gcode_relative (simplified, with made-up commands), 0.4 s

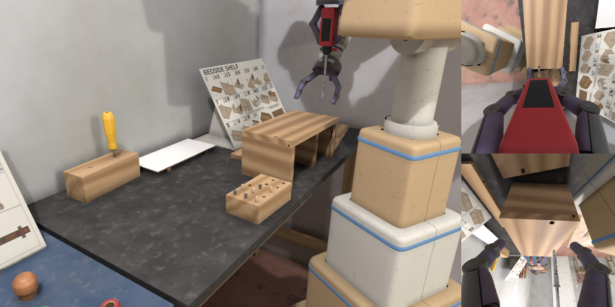R 316 61 188, -28 58 -77, -90 -44 0, 110, tips 0 -64 146, 0 63 146. L 289 53 368, -2 1 -100, 89 46 -1, 34, tips 0 27 145, 0 -23 146. Base. Camera -594 813 430, 84 -41 -36, -44 -90 0

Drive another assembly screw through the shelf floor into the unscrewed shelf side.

T1 G91 G1 X3.4 Y-9.8 Z-3.0 A0.0 B0.0 C0.0 S110.5
T2 G91 G1 X1.9 Y-7.7 Z-12.2 A0.0 B0.0 C0.0 S19.2
